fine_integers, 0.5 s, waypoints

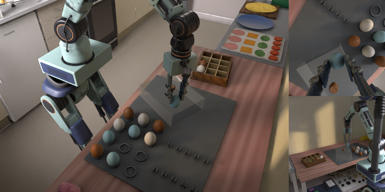R 531 -33 146, 0 -1 -100, -63 -77 0, 38. Base. Camera 737 -642 720, -36 65 -67, 87 49 0
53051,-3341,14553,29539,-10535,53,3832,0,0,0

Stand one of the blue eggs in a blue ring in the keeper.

55391,15414,14601,29576,-10534,27,3608,25,13,-1
